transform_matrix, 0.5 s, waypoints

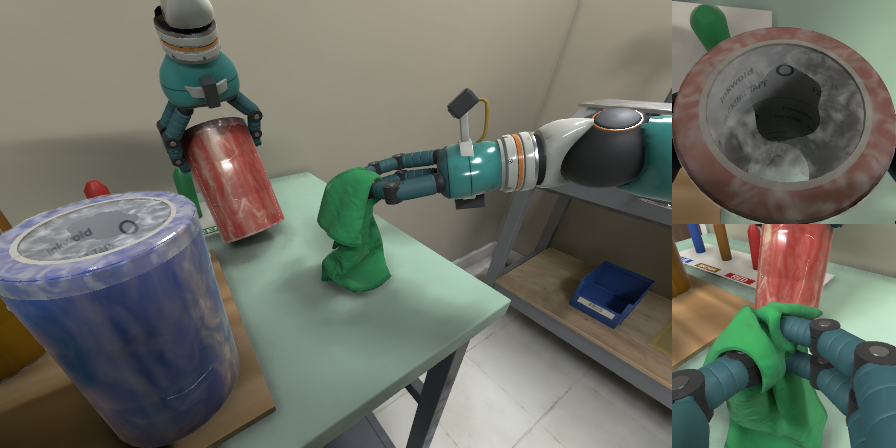R 528 -56 134, 34 90 -27, 94 -35 1, 0, tips 0 -10 144, 12 5 145, -12 5 145. L 638 166 155, 48 14 -87, 50 -85 14, 98, tips 0 58 146, 12 -56 146, -12 -58 147. Base. Head -2 30. Camera 199 -3 265, 87 -3 -50, -3 -100 0
right matrix: 0.085 0.937 0.338 0.528 0.252 -0.348 0.903 -0.056 0.964 0.008 -0.266 0.134; gripper: 0.000; thumb: 0.000 -0.010 0.144; index: 0.012 0.005 0.145; middle: -0.012 0.005 0.145
left matrix: 0.720 0.505 0.477 0.638 0.506 -0.852 0.138 0.166 0.476 0.142 -0.868 0.155; gripper: 0.098; thumb: 0.000 0.058 0.146; index: 0.012 -0.056 0.146; middle: -0.012 -0.058 0.147
base: 0.000 0.000 0.000
head: -0.035 0.523

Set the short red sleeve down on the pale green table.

right matrix: 0.084 0.938 0.337 0.528 0.251 -0.348 0.903 -0.056 0.964 0.009 -0.265 0.134; thumb: 0.000 0.017 0.128; index: 0.012 -0.015 0.134; middle: -0.012 -0.016 0.134
left matrix: 0.784 -0.038 0.620 0.635 0.038 -0.993 -0.109 0.119 0.620 0.109 -0.777 0.159; gripper: 0.084; thumb: 0.000 0.022 0.143; index: 0.012 -0.027 0.146; middle: -0.012 -0.029 0.147
